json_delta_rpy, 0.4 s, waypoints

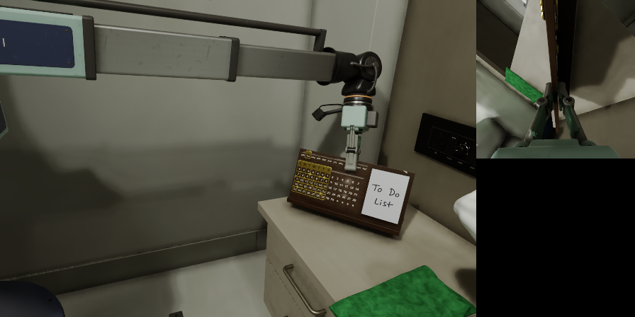R 892 -25 554, -21 -35 -91, 73 57 -38, 8. Base. Camera 410 -598 860, 30 87 -39, 95 -32 1

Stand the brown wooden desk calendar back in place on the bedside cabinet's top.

{"arm": {"position": {"x": 58.0, "y": -32.0, "z": 6.1}, "rotation": {"roll": 4.5, "pitch": -6.2, "yaw": -26.4}, "grip": 0.00}, "base": {"forward": -0.3, "left": 0.0, "turn_left": 0.0}}
